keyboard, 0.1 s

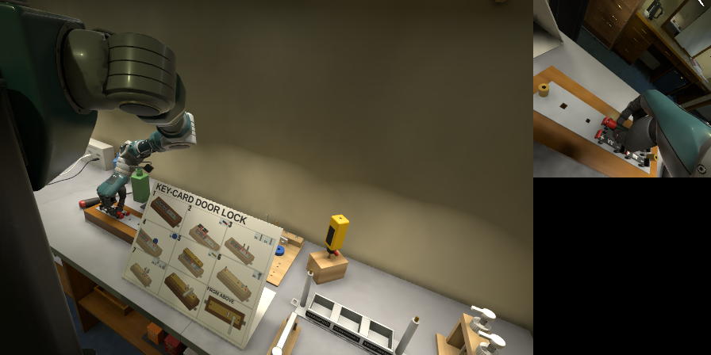R -489 570 796, -1 100 0, -46 0 -89, 1, tips 15 36 124, 18 59 125, 7 45 63, -10 43 56, -22 42 51. Base. Camera 637, 5 42 90, 99 -11 0

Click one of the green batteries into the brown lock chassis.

> x1 thumb 1 1 0
